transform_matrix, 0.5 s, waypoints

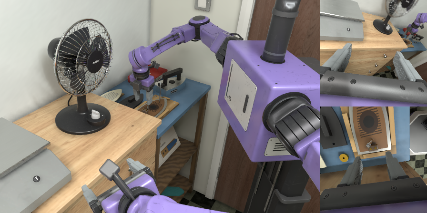R 378 -385 109, -11 -13 -99, -78 63 0, 53. L 511 301 321, 35 -87 -36, -87 -44 22, 94. Base. Camera 495 757 775, -14 -84 -52, -99 13 5
right matrix: -0.618 -0.779 -0.106 0.378 -0.767 0.628 -0.133 -0.385 0.171 -0.001 -0.985 0.109; gripper: 0.053
left matrix: 0.352 -0.868 0.351 0.511 -0.232 -0.444 -0.866 0.301 0.907 0.223 -0.357 0.321; gripper: 0.094
base: 0.000 0.000 0.000

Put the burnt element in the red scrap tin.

right matrix: -0.625 -0.773 -0.108 0.372 -0.762 0.634 -0.132 -0.392 0.170 -0.001 -0.985 0.084; gripper: 0.046
base: 0.000 0.000 0.001
